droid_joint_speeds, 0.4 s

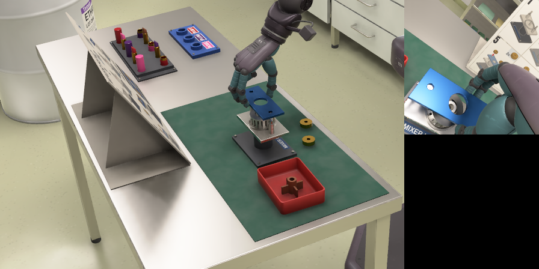R joints 23 20 22 111 -21 13 13, 556 -18 129, 0 0 -100, 100 0 0, 46, tips 15 14 124, 23 75 125, 6 75 125, -10 43 56, -22 42 51. Torso joints 670. Base. Camera 1104 1179 903, -27 -79 -55, -92 38 -10

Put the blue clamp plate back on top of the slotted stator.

[0.09, 0.04, 0.08, -0.01, 0.05, 0.00, -0.06, 0.67, 0.000, 0.000, 0.000, 0.000, 0.000, 0.000, 0.000, 0.000, 0.000, 0.000, 0.000, 0.000, 0.000, 0.000, 0.000, 0.000, 0.000, 0.000, 0.000]
